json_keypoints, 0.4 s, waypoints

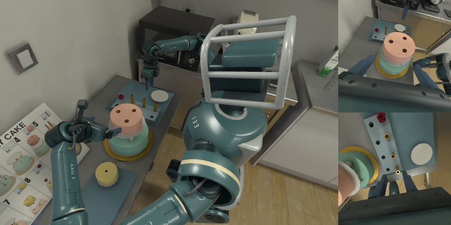R 406 -251 1032, 1 -1 -100, -7 -100 1, 41. L 443 100 1080, -4 -77 -64, -100 6 -1, 110. Base. Camera 125 456 1642, 15 -67 -73, -94 -32 10
{"right": {"points": [404.4, -249.9, 1152.2, 407.8, -220.7, 1032.0, 403.4, -281.0, 1032.5]}, "left": {"points": [448.0, 192.8, 1156.6, 378.3, 104.1, 1079.8, 508.0, 96.4, 1080.8]}, "base": [0.0, 0.0, 0.000]}

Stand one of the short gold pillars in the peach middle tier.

{"right": {"points": [363.3, -245.0, 1070.6, 366.7, -215.8, 950.4, 362.4, -276.1, 950.8]}, "left": {"points": [447.8, 192.7, 1156.5, 378.1, 104.0, 1079.7, 507.8, 96.3, 1080.7]}, "base": [0.0, -0.1, 0.000]}
